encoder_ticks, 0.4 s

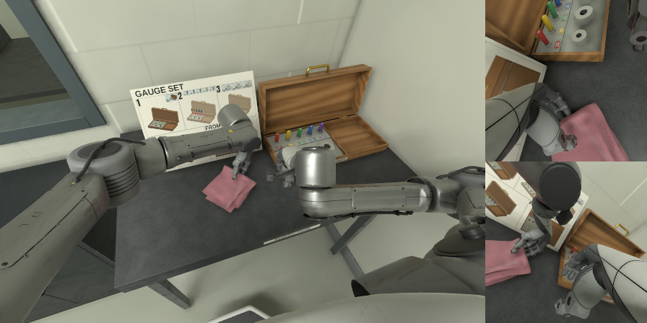R joints 21 61 -56 143 7 -94 89, 471 -268 123, 7 -2 -100, 96 -26 7, 45, tips 13 20 134, 25 81 136, 7 81 135, -11 83 131. L joints 73 1 -82 63 69 -70 33, 588 -160 27, -35 35 -87, -61 61 50, 38, tips 14 -24 134, 24 -78 135, 6 -78 135, -11 -77 131. Torso joints 836. Base. Head -18 50. Camera 128 -26 670, 61 -20 -77, -31 -95 0
2286,2738,1409,3676,2126,979,3064,45,13,20,134,25,81,136,7,81,135,-11,83,131,2875,2065,1113,2766,2837,1246,2423,38,14,-24,134,24,-78,135,6,-78,135,-11,-77,131,836,0,0,2048,1844,2618

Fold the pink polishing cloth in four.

2285,2739,1409,3676,2126,980,3064,45,13,19,134,25,81,135,6,81,135,-11,82,131,2889,2045,1123,2725,2851,1242,2400,41,14,-24,134,25,-83,137,6,-80,136,-11,-77,131,836,0,0,2048,1844,2618
